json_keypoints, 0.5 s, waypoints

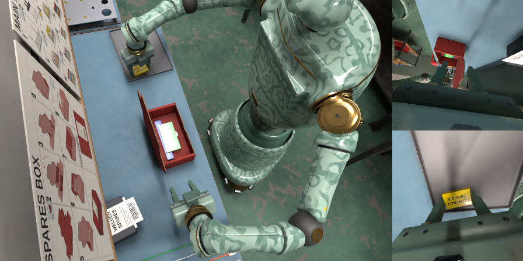R 548 -253 17, -1 0 -100, -97 -23 1, 60. L 544 267 144, 4 -74 -67, 100 6 -1, 46. Base. Camera 649 414 993, -22 -34 -92, -94 31 11
{"right": {"points": [549.7, -253.5, 137.4, 587.0, -244.1, 16.9, 509.6, -262.3, 17.8]}, "left": {"points": [539.6, 356.2, 224.2, 577.0, 269.3, 143.3, 511.1, 265.3, 144.1]}, "base": [0.0, 0.0, 0.000]}

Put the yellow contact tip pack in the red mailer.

{"right": {"points": [533.9, -214.5, 206.7, 570.8, -205.7, 86.4, 495.2, -223.1, 87.0]}, "left": {"points": [539.6, 356.1, 224.2, 577.0, 269.2, 143.3, 511.1, 265.3, 144.1]}, "base": [-0.1, -0.3, 0.000]}
